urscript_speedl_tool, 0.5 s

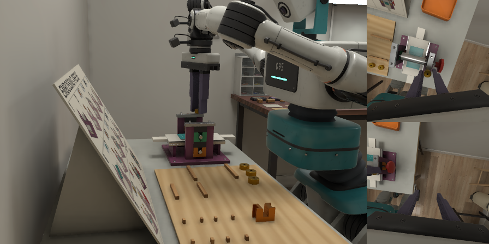R 48 131 1332, 0 100 0, -19 0 98, 60. L 49 195 1099, 0 100 0, -57 0 82, 31. Base. Camera 1122, 0 21 98, 100 -2 0

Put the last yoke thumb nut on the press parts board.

speedl(in_tool([0.000, 0.000, 0.000, 0.00, 0.00, 0.00]), a=5) # right
rq_move(136) # right
speedl(in_tool([0.000, 0.000, -0.001, 0.01, 0.00, 0.68]), a=5) # left
rq_move(255) # left
set_base([0.000, 0.000, 0.000])
